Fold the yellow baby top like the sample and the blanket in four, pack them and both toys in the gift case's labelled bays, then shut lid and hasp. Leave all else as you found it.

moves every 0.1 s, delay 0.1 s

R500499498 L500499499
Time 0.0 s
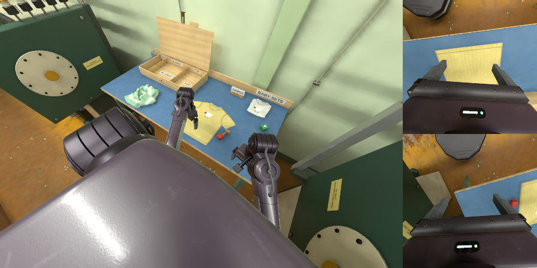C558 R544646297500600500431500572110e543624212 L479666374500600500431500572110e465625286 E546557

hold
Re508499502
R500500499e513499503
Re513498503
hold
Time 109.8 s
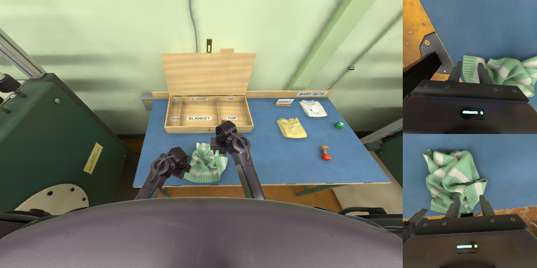C558 R523668322500600501600500499046e549626237 L476686302500600502541498591038e436625222 E500557

R500506491499498500500 L506512494499503500500
R500505493 L505510495499503500500
L503506497
R500500498
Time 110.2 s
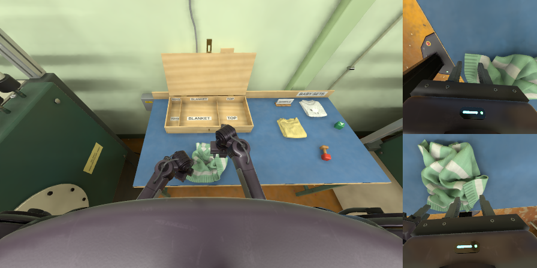C558 R523671320500600500600500501046e549626235 L478691300500600500544500590038e434625223 E500557

hold
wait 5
R499503499 L501500499
R499507498500500500497 L501501499
R499510497 L500502500
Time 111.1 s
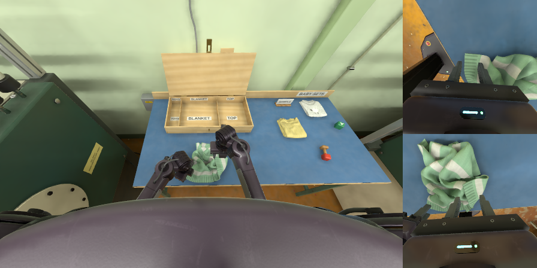C558 R522672319500600500600500501046e550626235 L478691300500600500544500590038e434625223 E500557

R499512496 L499503500
R499513496 L499503500
R499514497 L500503501500500501500
R499515497500500500496 L500503501
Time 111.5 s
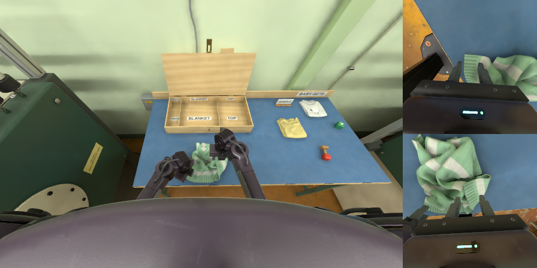C558 R522677318500600500600500501043e552626234 L478692301500600500544500590038e434625225 E500557

R499515498500500500494 L500503501
R499515498 L499503500
R499514498 L499503500
R500512498 L499503500
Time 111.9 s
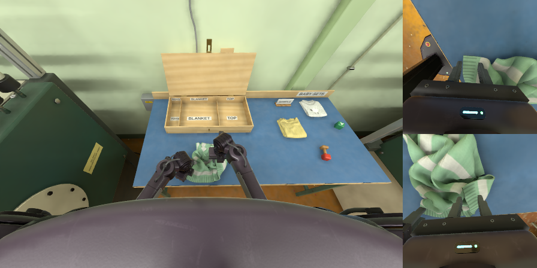C558 R521684318500600500600500501037e554626235 L477694301499600500544500590038e433625226 E500557

R500511498 L500502500
R500510499 L500502500499500500500
R500508499
L500500500
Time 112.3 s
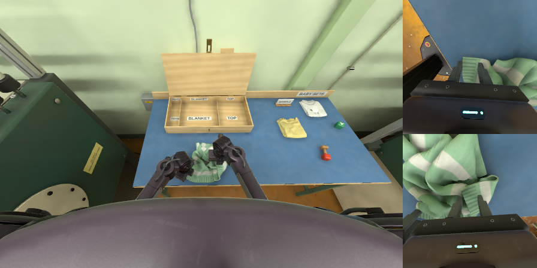C558 R521689317500600500600500501037e556626236 L477695302499600499544501590038e434625226 E500557

hold
hold
R500500498
hold
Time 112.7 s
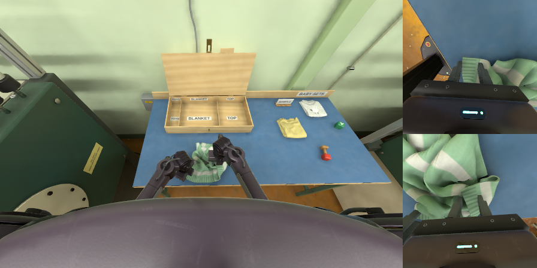C558 R521690317500600500600500501037e556626235 L477695302499600499544501590038e434625226 E500557

R500501499
R499503499500499500494
hold
R499500500500500500490 L500500499
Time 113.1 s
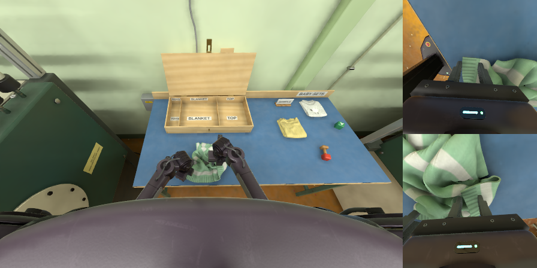C558 R521691317500600500600500501037e556626236 L477695302499600499544501590038e434625226 E500557

R499499500
R498499499500500500490
R498500499500500500494
R499500499500500500490
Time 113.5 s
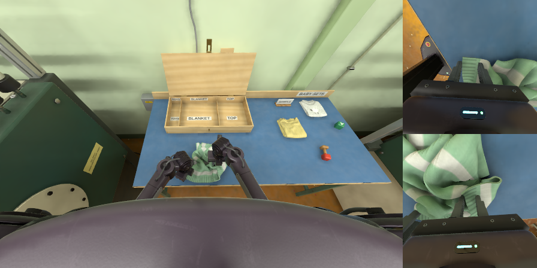C558 R520691317500600499600500501027e556626236 L477695302499600499544501590038e434625226 E500557

R499499499
R499499499500500500490
R499499500500500500493
R499499500500500500492
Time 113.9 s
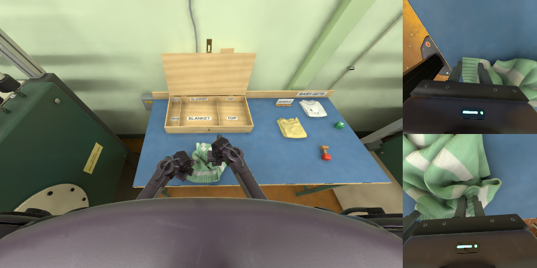C558 R520691317500600499600500501017e556626236 L477695302499600499544501590038e434625226 E500557

R498499499
hold
R499500499501500500495
R499500499
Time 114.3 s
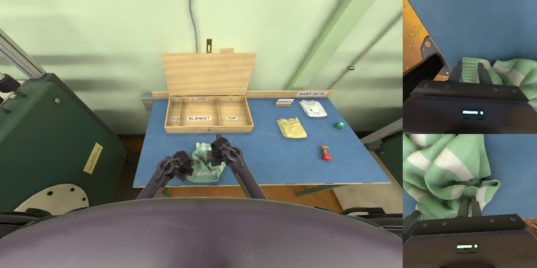C558 R519691317500600500600500501004e556626236 L477695302499600499544501590038e434625226 E500557

R499499499500500500500
hold
hold
hold
L500501499
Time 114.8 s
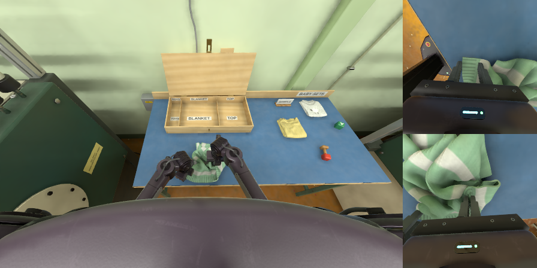C558 R519691317500600500600500501004e556626237 L477695302499600499544501590038e434625226 E500557

L500504499501500500500
L499505500
R500500499 L499506500501500499500
L500505499
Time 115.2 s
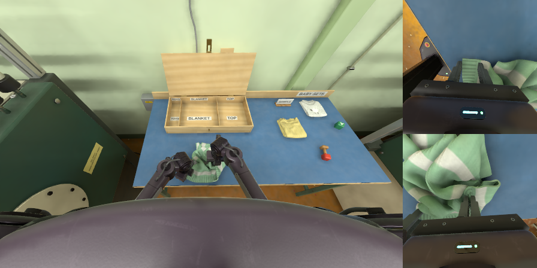C558 R519691317500600500600500501004e556626237 L477697302500600500544500590038e432625227 E500557

L500504498500500500497
hold
hold
L500503499500500500509
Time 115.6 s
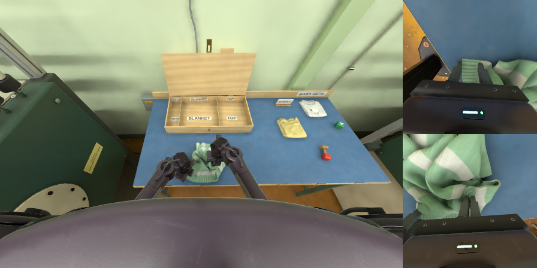C558 R519691318500600500600500501004e556626237 L477698302500600501544499590038e432625227 E500557

L500502498
hold
hold
L499502498499500500497
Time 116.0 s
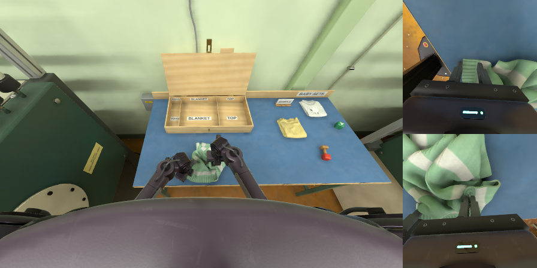C558 R519691317500600500600500501004e556626237 L477697302500600501544499590036e432625227 E500557

hold
hold
hold
hold
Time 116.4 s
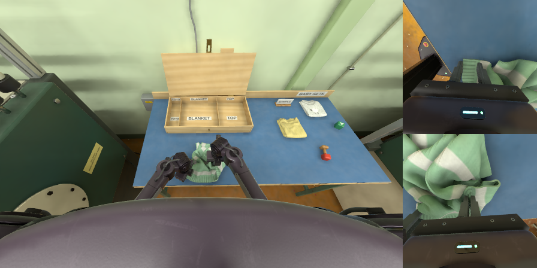C558 R519691317500600500600500501004e556626237 L477697302501600501544499590032e432625227 E500557

hold
L500503498500500501496
L500503499
L500502500499500500495
L501502501
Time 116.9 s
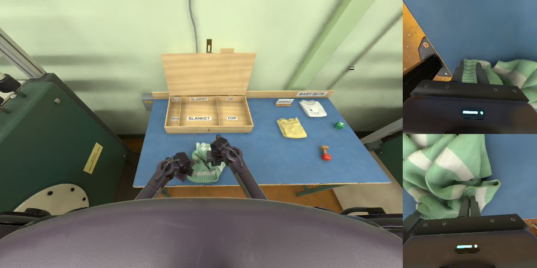C558 R519691317500600500600500501004e556626237 L477697303500600501544499590024e433625228 E500557

L501503501500500500495
L501503501
L500502500500500500496
L501502500
